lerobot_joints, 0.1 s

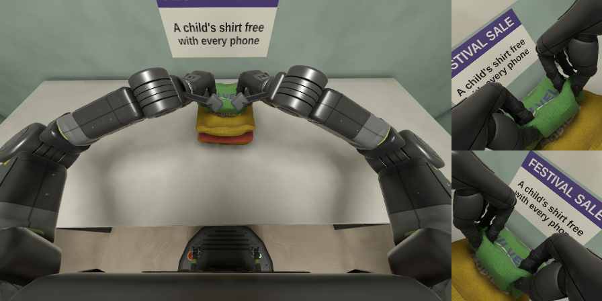R joints 74 35 -58 125 -146 81 -123, 519 -49 140, 32 18 -93, 88 30 36, 2, tips 18 36 125, 23 54 127, 7 53 127, -13 47 121, -28 49 109. L joints 78 36 -63 124 34 -78 61, 519 45 138, 32 -18 -93, -88 30 -36, 3, tips 17 -33 125, 22 -52 126, 5 -51 125, -12 -46 120, -27 -49 109. Torso joints 192. Base. Head 0 50. Camera 143 0 460, 52 0 -85, 0 -100 0
{"right_j1.pos": 73.8, "right_j2.pos": 35.1, "right_j3.pos": -57.7, "right_j4.pos": 124.6, "right_j5.pos": -145.8, "right_j6.pos": 80.6, "right_j7.pos": -123.5, "right_grip.pos": 2, "right_thumb_x.pos": 18.1, "right_thumb_y.pos": 35.7, "right_thumb_z.pos": 125.3, "right_index_x.pos": 22.6, "right_index_y.pos": 53.7, "right_index_z.pos": 126.5, "right_middle_x.pos": 7.5, "right_middle_y.pos": 52.5, "right_middle_z.pos": 126.9, "right_ring_x.pos": -12.8, "right_ring_y.pos": 46.9, "right_ring_z.pos": 121.5, "right_little_x.pos": -27.7, "right_little_y.pos": 49.1, "right_little_z.pos": 109.4, "left_j1.pos": 77.8, "left_j2.pos": 36.4, "left_j3.pos": -63.0, "left_j4.pos": 124.4, "left_j5.pos": 34.3, "left_j6.pos": -78.3, "left_j7.pos": 60.6, "left_grip.pos": 3, "left_thumb_x.pos": 16.8, "left_thumb_y.pos": -33.4, "left_thumb_z.pos": 124.7, "left_index_x.pos": 21.9, "left_index_y.pos": -51.7, "left_index_z.pos": 126.1, "left_middle_x.pos": 5.0, "left_middle_y.pos": -51.1, "left_middle_z.pos": 125.2, "left_ring_x.pos": -11.9, "left_ring_y.pos": -45.7, "left_ring_z.pos": 120.1, "left_little_x.pos": -27.0, "left_little_y.pos": -49.2, "left_little_z.pos": 109.1, "t1.pos": 192.0, "forward.pos": 0.0, "left.pos": 0.0, "turn_left.pos": 0.0, "pan.pos": 0.1, "tilt.pos": 50.0}

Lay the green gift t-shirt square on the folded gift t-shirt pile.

{"right_j1.pos": 72.2, "right_j2.pos": 35.7, "right_j3.pos": -58.3, "right_j4.pos": 126.8, "right_j5.pos": -147.4, "right_j6.pos": 81.3, "right_j7.pos": -121.6, "right_grip.pos": 0, "right_thumb_x.pos": 20.2, "right_thumb_y.pos": 72.7, "right_thumb_z.pos": 107.3, "right_index_x.pos": 18.8, "right_index_y.pos": 31.8, "right_index_z.pos": 116.3, "right_middle_x.pos": 4.7, "right_middle_y.pos": 39.4, "right_middle_z.pos": 119.6, "right_ring_x.pos": -12.7, "right_ring_y.pos": 46.5, "right_ring_z.pos": 121.3, "right_little_x.pos": -27.6, "right_little_y.pos": 49.7, "right_little_z.pos": 109.4, "left_j1.pos": 76.4, "left_j2.pos": 36.7, "left_j3.pos": -63.5, "left_j4.pos": 126.5, "left_j5.pos": 32.9, "left_j6.pos": -79.4, "left_j7.pos": 62.3, "left_grip.pos": 0, "left_thumb_x.pos": 19.5, "left_thumb_y.pos": -69.6, "left_thumb_z.pos": 107.7, "left_index_x.pos": 18.0, "left_index_y.pos": -28.3, "left_index_z.pos": 115.0, "left_middle_x.pos": 5.0, "left_middle_y.pos": -41.5, "left_middle_z.pos": 120.1, "left_ring_x.pos": -11.6, "left_ring_y.pos": -43.6, "left_ring_z.pos": 120.1, "left_little_x.pos": -27.0, "left_little_y.pos": -49.1, "left_little_z.pos": 109.1, "t1.pos": 192.0, "forward.pos": 0.1, "left.pos": -0.1, "turn_left.pos": 0.0, "pan.pos": 0.3, "tilt.pos": 50.0}
